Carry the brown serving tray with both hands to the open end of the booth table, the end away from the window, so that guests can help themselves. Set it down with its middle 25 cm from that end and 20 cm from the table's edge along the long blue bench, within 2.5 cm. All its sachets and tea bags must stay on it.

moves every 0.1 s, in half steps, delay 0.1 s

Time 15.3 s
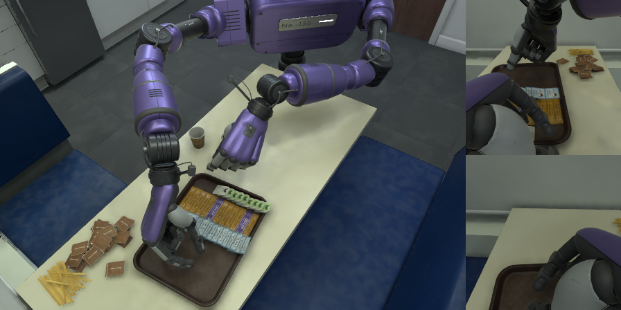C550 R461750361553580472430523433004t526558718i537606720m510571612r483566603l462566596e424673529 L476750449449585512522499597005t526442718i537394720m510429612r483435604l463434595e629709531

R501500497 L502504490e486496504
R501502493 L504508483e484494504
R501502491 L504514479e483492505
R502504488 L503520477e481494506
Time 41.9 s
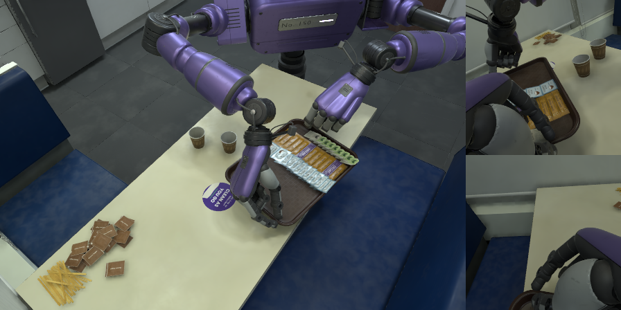C550 R527748393549580465423521440000t526576715i540604719m510571612r483566603l462566596e433663528 L573747491475596512568508573000t525434718i537405715m510429612r483435604l463434595e728693545

R542498589e507500497 L554498581507506495500e549510534
R539500592504498500500e509496496 L551498585507508495500e549508534
R537498593504500500500e503512492 L547498584505508496500e545510533
R531502593e497528488 L545498585505508496500e542516532
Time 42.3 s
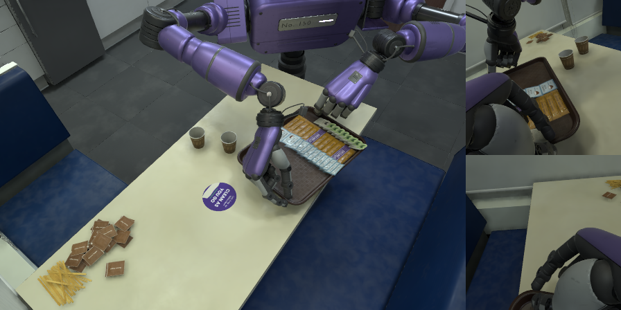C550 R537748412549579463422521441000t526576715i540604719m510571612r483566603l462566596e432658531 L585747509476596513570508571000t525434718i537405715m510429612r483435604l463434595e742693555

R525504594506500499500e499518492 L542500584505508496500e540512533
R524504596506502499500e505504496 L539500586507508497500e536510535
R520502598504502500500e505504496 L537500587507508497500e534512533
R515504598504502500500e499528487 L534504585505510496500e530512531
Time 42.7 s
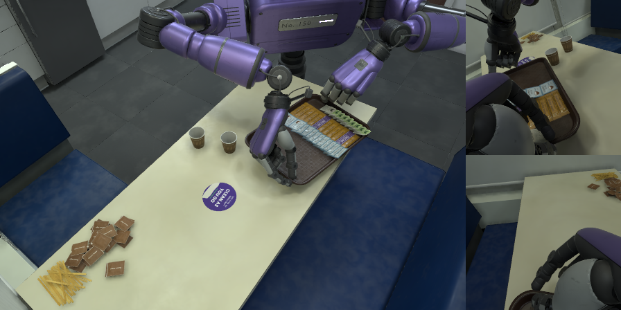C550 R542748432547579462420522445000t526576715i540604719m510571612r483566603l462566596e430659532 L594748528476596514573508568000t525434718i537405715m510429612r483435604l463434595e754694566

R510512596504502500500e497534484 L528512582505510496500e528516525
R507520588504502500500e503520488 L525516574505510496500e525518524
R504524576504502500500e508514488 L520520563e518520516
R501528563505502502500 L514524553506508498500e512522512
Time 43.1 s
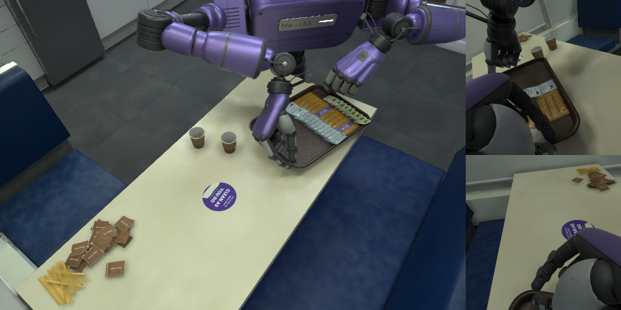C550 R544752454546579459417522449000t526576715i540604719m510571612r483566603l462566596e428661532 L601751546478596515576507564000t525434718i537405715m510429612r483435604l463434595e763696577

R498538546505500502500 L507534538
R499542533 L506540525504506498500
R500538520 L503536518
R498530512503500501500 L502528510
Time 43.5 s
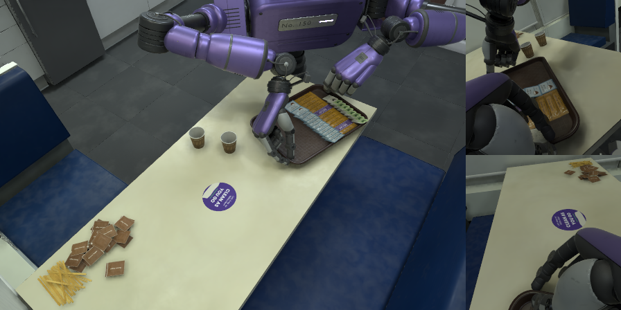C550 R544760461545580460417522449000t526576715i540604719m510571612r483566603l462566596e429663531 L603760553479596518578506562000t525434718i537405715m510429612r483435604l463434595e765701579

R499520507 L500520504
R500512504 L499512503
R499506503
Lt502492498
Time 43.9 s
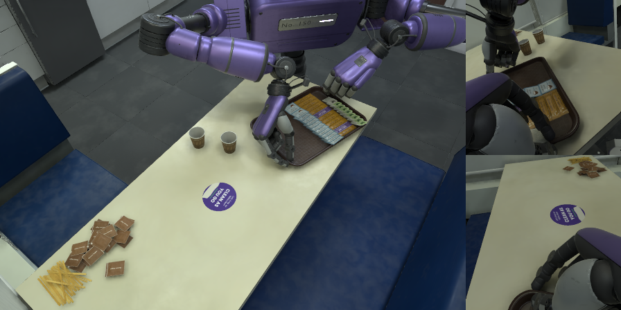C550 R544763462545580460416522450000t527576715i540605719m510571612r483566603l462566596e429664530 L603762553478596518578506562000t525434718i537406715m510429612r483435604l463434595e766702579

R499506503 L500508504t502491499
hold
Lt503508499i500495500
L499510503t506505498i499495500
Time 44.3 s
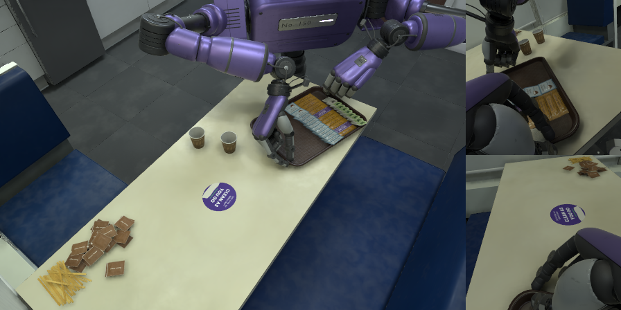C550 R544763462545580460416522450000t527576715i540604719m510571612r483566603l462566596e429664530 L603762553479596518578506562000t526433719i537405715m510429612r483435604l463434595e766702579

Lt507505498i498495500
Lt505510500i498495500
Lt500516502i500495500
Lt493520503i501495500
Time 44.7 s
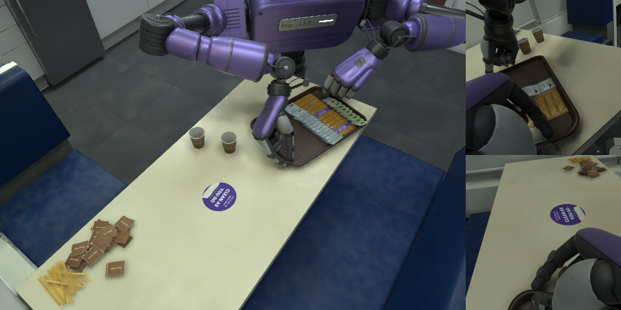C550 R544763462545580460416522450000t527576715i540604719m510571612r483566603l462566596e429664530 L603763553479596518579505562002t533441716i535397715m510429612r483435604l463434595e765703579

Lt488517502i502494501
Lt484511501i501493501
Lt485503500i501493501
Lt487495499
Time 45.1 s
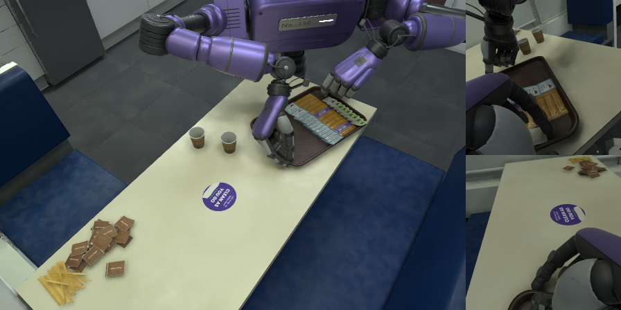C550 R544763462545580460416522450000t527576715i540604719m510571612r483566603l462566596e429664530 L603762553479596519578505562015t524450717i537389716m510429612r483435604l463434595e765702578

Lt491490499
Lt495492501
Lt503494502
Rt500488501i500505500 Lt508499503
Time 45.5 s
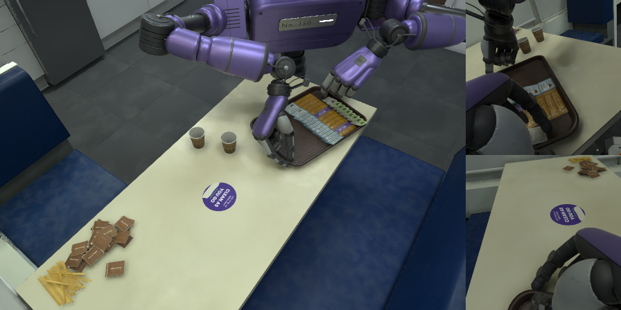C550 R544763462545580460416522450000t527576715i540604719m510571612r483566603l462566596e429664530 L603762553480596519578504562009t520443717i537387716m510429612r483435604l463434595e765702578

Rt504490500 Lt510503502
Rt505490500i499505500 Lt511507500
Rt502486501i500505499 Lt512506498
Rt496485502i500506500 Lt508505498
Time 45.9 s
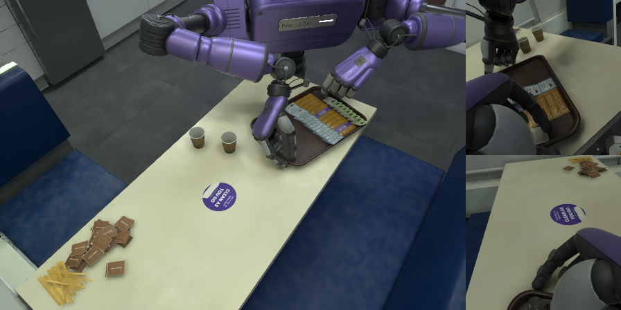C550 R544764462545580460416522450001t532562715i540608717m510571612r483566603l462566596e429664530 L603762553480596519579504561010t532444718i537387716m510429612r483435604l463434595e765702578

Rt495490502i501508501 Lt500507498
Rt496497501i502508502 Lt490508500
Ri502505502 Lt482509502
Ri501501501 Lt481502502
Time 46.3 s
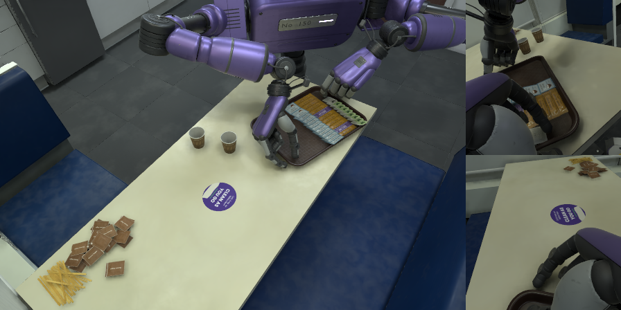C550 R544763462545580460416522450013t527553717i541613718m510571612r483566603l462566596e430664530 L603762553479596518579505562015t529449716i537387716m510429612r483435604l463434595e765702579

Ri500497501 L501506502t482494501
Ri499495500 Lt485494500
R501502502502500499500i499495500 Lt490494500
Ri498498500 Lt499500501
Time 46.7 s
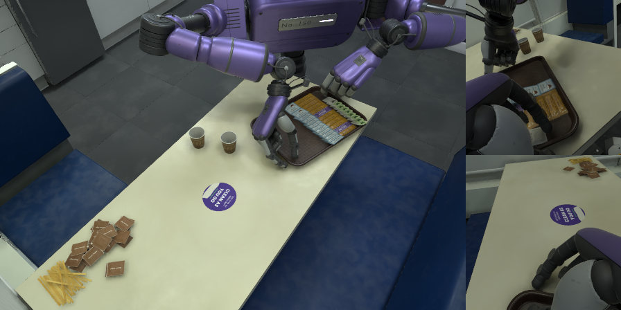C550 R544764462545580460416522450010t527553717i541608718m510571612r483566603l462566596e429664530 L603761554480596519578504562009t519442718i537387716m510429612r483435604l463434595e765701578

Ri498502501 Lt504505501
Ri498506501 Lt505509500
R501500502i499507501 L499510503t506509500
R499496503i501506500 L498504505t507509500
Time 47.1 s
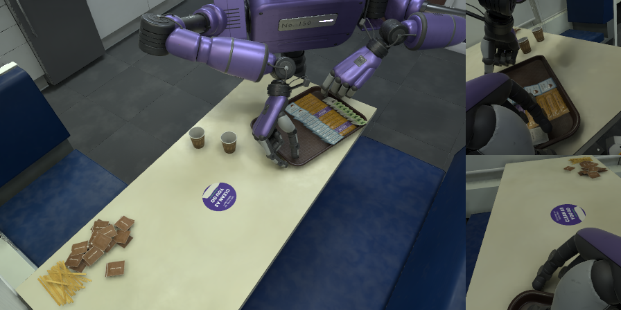C550 R544763462545580460417522450011t527553717i539609718m510571612r483566603l462566596e429664530 L603762553480596518579504562011t523445717i537387716m510429612r483435604l463434595e765702578

R499490503i503506500 L498494505t508511501
R499474503i504505500 L498478505t506509501
R501458502i500499501e502496499 L499460503t501500501i500501501e498484501
R499442503t500501501i497496501e500490504 L501442502t497494500i500504501e499472503
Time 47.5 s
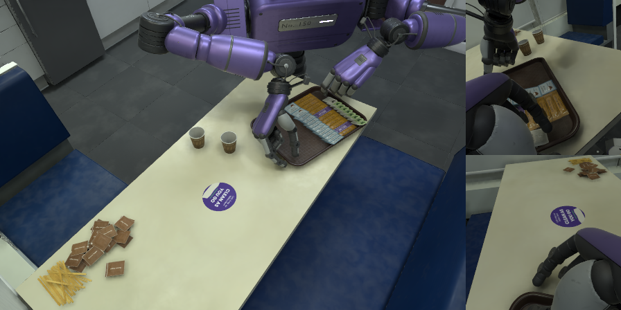C550 R544758462545580460416522450014t527553717i542615719m510571612r483566603l462566596e429662531 L603758553479596518579505562021t531455718i537387717m510429612r483435604l463434595e765699579

R496432500e498484510 L502430499t496492499i500505500
R493422494i497498500e495478515 L512422497i500504501
R487418490i498499500e491484515 L519418494
R480424484500500500500 L531424491t499499500i499500501
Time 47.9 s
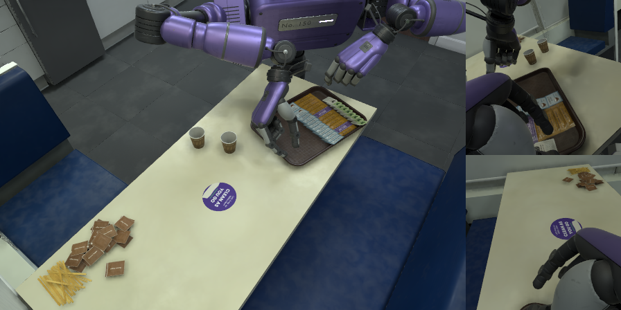C550 R543744461545580461416522450011t527554718i538611719m510571612r483566603l462566596e427657535 L605743552479596518578506562011t527448717i537391718m510429612r483435604l463434595e766693581

R474438480 L536438487i499498501
R479458481 L534458488i500498501
R484474487 L527476491
R491490493 L516490496
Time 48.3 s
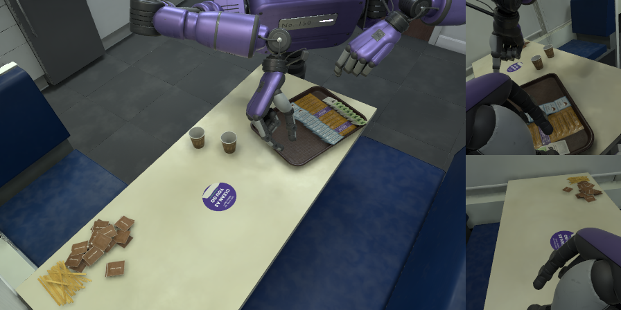C550 R538732457545581462416523450011t527554718i537610719m510571612r483566603l462566596e422653541 L613731550478596517578506562012t526447718i537390719m510429612r483435604l463434595e770690589

hold
R499500503
R499498503
hold
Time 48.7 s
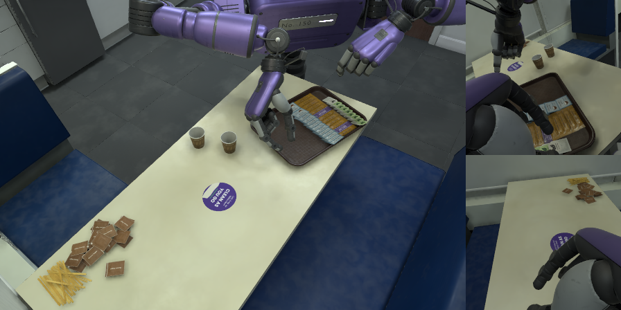C550 R537732456545580461416523450011t527554718i537610719m510571612r483566603l462566596e421653541 L614731549479596518579506562012t526447717i537390719m510429612r483435604l463434595e770690589

hold
hold
hold
hold
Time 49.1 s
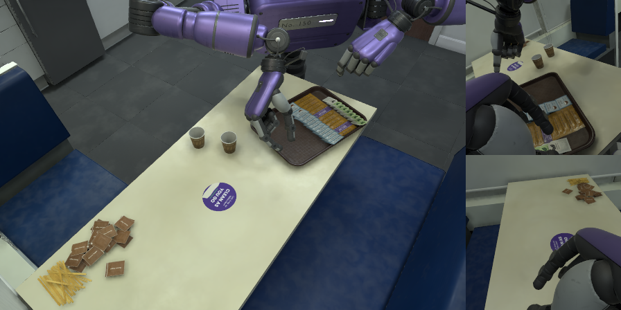C550 R537732456545580461416522450011t527554718i537610719m510571612r483566603l462566596e421653541 L614731549479596518579506562012t526447717i537390719m510429612r483435604l463434595e770690588

hold
hold
hold
hold
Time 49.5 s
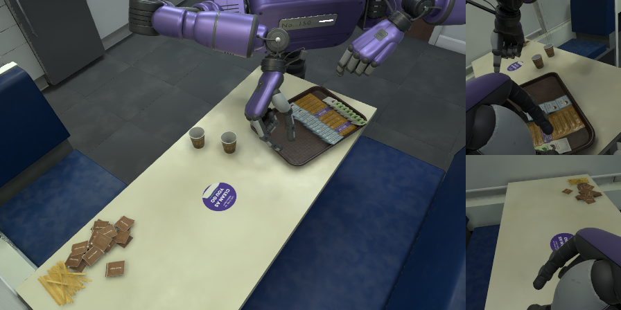C550 R537732456545580461416522450011t527554718i537610719m510571612r483566603l462566596e421653541 L614731549479596518579506562012t526447717i537390719m510429612r483435604l463434595e770690588

done
